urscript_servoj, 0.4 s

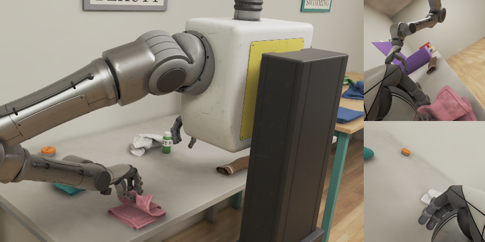R joints 3 57 -38 134 18 -59 50, 469 -256 108, 2 11 -99, 97 24 5, 44, tips 14 21 134, 25 81 135, 6 81 135, -11 81 132. L joints 30 67 -91 131 36 -1 -2, 313 103 68, -1 -45 -89, -12 89 -45, 1, tips 18 -45 133, 25 -62 136, 6 -61 135, -11 -56 132. Torso joints 826. Base. Camera -531 801 667, 66 -69 -31, -70 -71 7
servoj([0.0442, 0.9908, -0.6594, 2.3304, 0.3165, -1.0349, 0.8748]) # right
rq_move(146) # right
set_thumb([0.014, 0.021, 0.134]) # right
set_index([0.025, 0.081, 0.135]) # right
set_middle([0.006, 0.081, 0.135]) # right
set_ring([-0.011, 0.081, 0.132]) # right
servoj([0.5202, 1.1760, -1.5905, 2.2847, 0.6315, -0.0123, -0.0292]) # left
rq_move(253) # left
set_thumb([0.018, -0.045, 0.133]) # left
set_index([0.025, -0.062, 0.136]) # left
set_middle([0.006, -0.061, 0.135]) # left
set_ring([-0.011, -0.056, 0.132]) # left
set_torso([0.826])
set_base([0.000, 0.000, 0.0000])

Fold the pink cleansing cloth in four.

set_index([0.025, 0.080, 0.135]) # right
set_ring([-0.011, 0.080, 0.132]) # right
servoj([0.5411, 1.1721, -1.7085, 2.1607, 0.6232, 0.2801, -0.0811]) # left
rq_move(255) # left
set_thumb([0.019, -0.062, 0.126]) # left
set_index([0.023, -0.047, 0.130]) # left
set_middle([0.006, -0.055, 0.132]) # left
set_ring([-0.011, -0.055, 0.132]) # left
